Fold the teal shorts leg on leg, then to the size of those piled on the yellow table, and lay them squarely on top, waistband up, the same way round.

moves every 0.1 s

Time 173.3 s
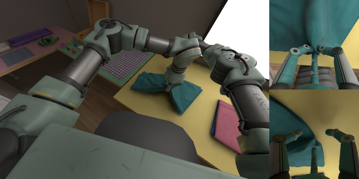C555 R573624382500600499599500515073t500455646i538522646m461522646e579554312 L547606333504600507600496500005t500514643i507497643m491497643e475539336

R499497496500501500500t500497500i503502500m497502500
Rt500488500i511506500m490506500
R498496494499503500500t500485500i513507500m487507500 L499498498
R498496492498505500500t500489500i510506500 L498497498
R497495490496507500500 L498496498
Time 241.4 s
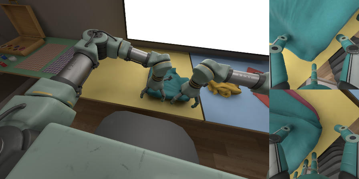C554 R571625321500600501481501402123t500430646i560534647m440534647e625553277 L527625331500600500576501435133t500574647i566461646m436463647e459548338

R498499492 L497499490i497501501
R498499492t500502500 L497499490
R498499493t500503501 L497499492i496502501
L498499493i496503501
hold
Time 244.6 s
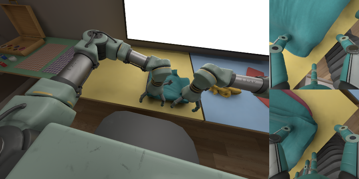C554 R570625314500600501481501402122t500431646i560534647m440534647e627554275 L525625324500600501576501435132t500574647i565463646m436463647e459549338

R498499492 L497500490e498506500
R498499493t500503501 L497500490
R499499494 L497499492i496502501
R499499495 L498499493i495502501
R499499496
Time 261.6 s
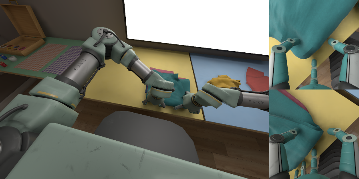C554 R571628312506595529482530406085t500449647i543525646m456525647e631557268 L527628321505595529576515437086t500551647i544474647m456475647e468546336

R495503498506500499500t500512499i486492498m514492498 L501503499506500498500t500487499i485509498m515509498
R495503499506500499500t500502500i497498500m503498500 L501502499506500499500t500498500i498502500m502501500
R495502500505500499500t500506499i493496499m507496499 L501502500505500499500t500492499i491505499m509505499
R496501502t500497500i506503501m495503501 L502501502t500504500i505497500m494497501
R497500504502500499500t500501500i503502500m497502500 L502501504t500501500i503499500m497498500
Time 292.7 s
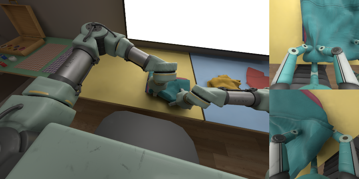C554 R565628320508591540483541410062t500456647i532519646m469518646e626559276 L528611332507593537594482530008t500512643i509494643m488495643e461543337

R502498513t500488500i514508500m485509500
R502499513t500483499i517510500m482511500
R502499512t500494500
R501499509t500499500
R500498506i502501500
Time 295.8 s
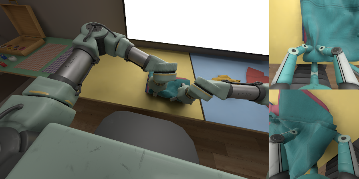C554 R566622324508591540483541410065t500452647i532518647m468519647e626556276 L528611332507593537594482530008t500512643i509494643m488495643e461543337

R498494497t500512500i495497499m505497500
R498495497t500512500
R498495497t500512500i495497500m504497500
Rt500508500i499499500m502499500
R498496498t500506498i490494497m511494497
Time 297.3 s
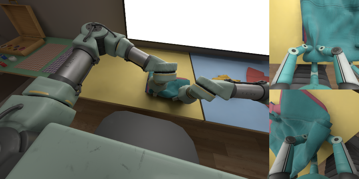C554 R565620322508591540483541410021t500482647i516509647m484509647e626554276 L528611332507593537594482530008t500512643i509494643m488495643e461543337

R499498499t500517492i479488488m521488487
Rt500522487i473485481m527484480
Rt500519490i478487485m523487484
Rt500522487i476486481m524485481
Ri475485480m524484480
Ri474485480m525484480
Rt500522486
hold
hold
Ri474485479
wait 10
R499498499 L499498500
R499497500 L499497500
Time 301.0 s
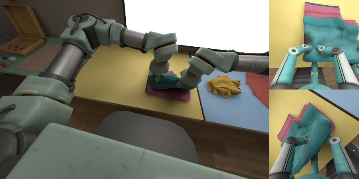C554 R569601336523590536490539409007t500487644i510506643m493506643e618537284 L530596347512593536592476530008t500512643i509494643m488495643e454536337

R502473520499500494500 L502477519
R502474520499500494500 L501477519499500498500
R502474521499500493500 L502478519
R502475521 L502478520498501500500
R502475522498500497500 L502479521498501500500
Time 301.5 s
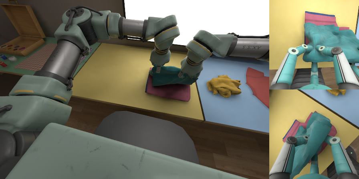C554 R570591344530589535493538408007t500487644i510506643m493506643e613529288 L531588354514593534592475530008t500512643i509494643m488495643e453533337

R502476522498501499500 L502479521497500500500
R503477523498501500500 L502480521
R503477523498501500500 L503479522498500500500
R503477524498501500500 L502480522498500500500
R503478524498500500500 L503480522498501501500
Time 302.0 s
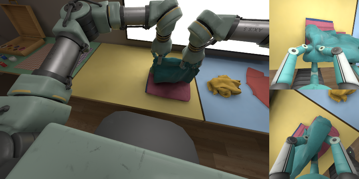C554 R571583353530590531492535407007t500487644i510506643m493506643e608524290 L533581363514594531592476531008t500512643i509494643m488495643e454529336

R503478525498500500500 L503481522498500501500
R503478525498500501500 L503481522498500501500
R503479525498501501500 L503482523498500500500
R504480525498501501500 L503483523
R504481526498501500500 L504483523499501500500
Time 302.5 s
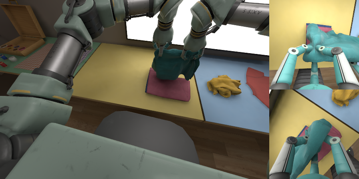C554 R573576363530591528491532406007t500487644i510506643m493506643e603521293 L534575372513595528592478531008t500512643i509494643m488495643e459526334

R505481526 L504483523499500500500
R504481526498500500500 L504483524498500500500
R505483524 L504485522
R504484523499500500500 L503486521499500501500
R504486521499501500500 L503488519499500501500
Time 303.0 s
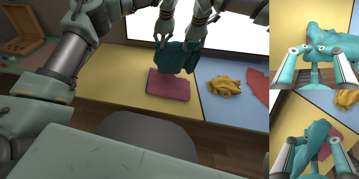C554 R575570372529592525490529405007t500487644i510506643m493506643e595519296 L536569381513596525593479532008t500512643i509494643m488495643e466523332

R504487519499501500500 L503489517
R503489516 L502490515499500500500
R502491513499500500500 L501491512
R502492511 L501492510
R501494508 L500494507
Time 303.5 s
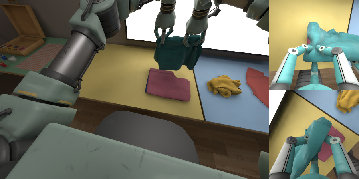C554 R576567379529593523489528404007t500487644i510506643m493506643e588518300 L537566387512596524593480532008t500512643i509494643m488495643e474522330

R501495506 L500495504
R500496503 L499497502500500500500
R500497501500500500500
L499498499
hold
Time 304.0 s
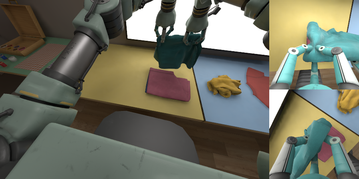C554 R576566380529593523489527404007t500487644i510506643m493506643e586518301 L537566388512596524593480532008t500512643i509494643m488495643e477522329

hold
hold
hold
hold
hold
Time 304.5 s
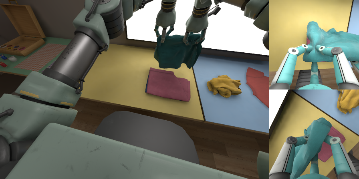C554 R576566380529593523489527404007t500487644i510506643m493506643e586518301 L538566388512596524593480532008t500512643i509494643m488495643e477522329

L497499497
L497499496
hold
L497498497
hold
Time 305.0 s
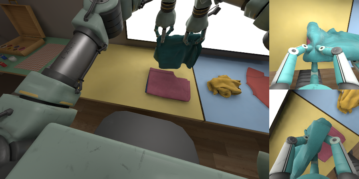C554 R576566380529593523489527404007t500487644i510506643m493506643e586518301 L537566388512596524593480532008t500512643i509494643m488495643e476522329

hold
hold
hold
hold
hold
R499499498 L498499498
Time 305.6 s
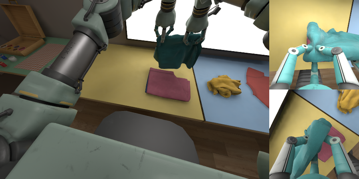C554 R576566380529593523489527404007t500487644i510506643m493506643e586518301 L537566388512596524593480532008t500512643i509494643m488495643e476522329

R499500498
R499502499 L499500499
R500504500 L499501500499500500500
R500507501499500500500 L499502501
R500509502 L499503501
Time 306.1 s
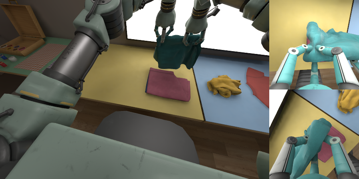C554 R577568381529593523489527404007t500487644i510506643m493506643e586519301 L537566388512597523593481532008t500512643i509494643m488495643e478523329

R500512502498501500500 L499504501499501501500
R500514503 L499506502498501501500
R499515502498501500500 L499507501
R500515502 L499508501
R500515502 L498510500
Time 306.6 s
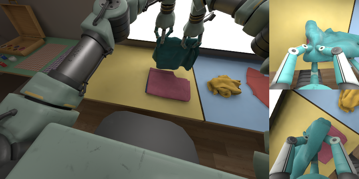C554 R577574382529593521488525404007t500487644i510506643m493506643e584522303 L538569390512597521593482532008t500512643i509494643m488495643e482525327

R499515502501500500500 L498511499
R499516501 L497513498501500499500
R499515501502499500500 L497514498502500499500
R500515500 L497515498
R500515500502499499500 L498515498502500499500
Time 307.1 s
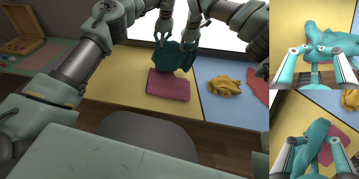C554 R577580383529593522489526404007t500487644i510506643m493506643e585526304 L538574390512597522593481532008t500512643i509494643m488495643e479527329

R500514499 L498515497502499499500
R499513498503500499500 L498514496503499499500
R499513495503499499500 L497514494503499499500
R498513493504499499500 L497514491503500499500
R498512490 L496513488503500499500
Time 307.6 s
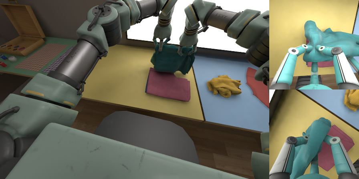C554 R577586383529592525490529405007t500487644i510506643m493506643e588530303 L537581390512596525593480532008t500512643i509494643m488495643e473531332

R497511489503499499500 L496513486504500499500
R497510487503499499500 L495512485
R496510487504499499500 L494512484504500499500e483512507
R496509486 L494511483
R496509485503499499500 L494510482503500499500
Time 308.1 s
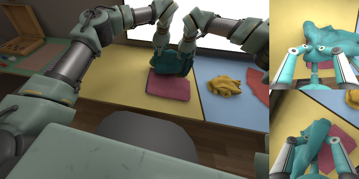C554 R576590379530591530491533406007t500487644i510506643m493506643e594532301 L536586385513595530592477531008t500512643i509494643m488495643e465533335

R496508484 L495509481
R496508483502500499500 L495508480502500499500
R496507481502500499500 L495508479502500499500
R496507480502500500500 L494508478503500499500
R496506480502499500500 L494508478
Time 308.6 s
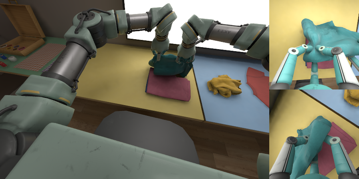C554 R575593373531590532492536407007t500487644i510506643m493506643e599532298 L535589378514593533592475530008t500512643i509494643m488495643e459535336

R496506480502499500500 L494507477502500500500
R496505480502499500500 L495507478
R496505480 L495506477501500500500
R496504480501500500500 L494505478
R495503479501500501500 L494505478
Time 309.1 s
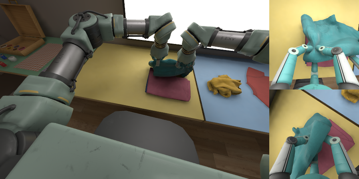C554 R573596366530589535493538408007t500487644i510506643m493506643e604533295 L533592370515593535592474530008t500512643i509494643m488495643e455536337

R495503479 L494504478
R496502479 L495504478
R496502480500500501500 L495503478
R497501481 L495503480
R496501484500500501500 L495502483
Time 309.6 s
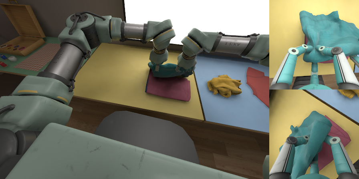C554 R572598359529589535493539408007t500487644i510506643m493506643e608533293 L532594362515593535592474530008t500512643i509494643m488495643e453536337

R497500487500500501500 L496501486
R497499490 L496500490
R498499493 L497499493
L498499495
hold
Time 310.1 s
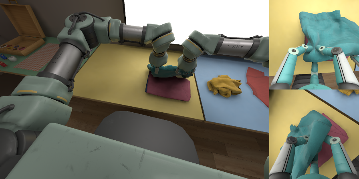C554 R571598355528589535492539408007t500487644i510506643m493506643e609533292 L531595359515593535592474530008t500512643i509494643m487495643e452536337

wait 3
R499499498 L498499498
R498499498 L497499498
R496501497 L495501497
R494502497 L494503497
R492504496 L491505495
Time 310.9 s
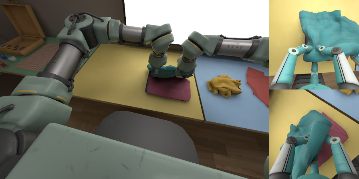C554 R570599355528589535492539408007t500487644i510506643m493506643e609533292 L530596358515593535592474530008t500512643i509494643m487495643e451536337

R491506495 L490507494
R490507494 L489508493
R490507494 L489509493
R491507493 L490509492
R492508493 L491510492
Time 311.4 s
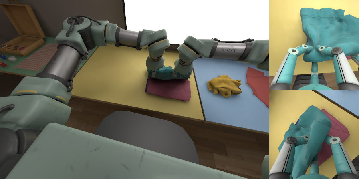C554 R567601353528589535492539408007t500487644i510506643m493506643e608535293 L527599356515593535592474530008t500512643i509494643m487495643e448539338

R493508492 L492510491
R494508492500500501500 L493510491
R494508491 L493509490
R494508491 L493509490
R495509491501500501500 L493510489
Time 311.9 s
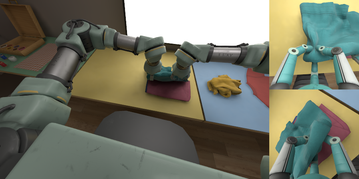C554 R565605351527590535492539408007t500487644i510506643m493506643e607537294 L525603353515593535592474530008t500512643i509494643m487495643e446541338

R495509491 L494510490
R496508492 L495509490
R497506492 L496508492
R498504494 L497505493
L497503495
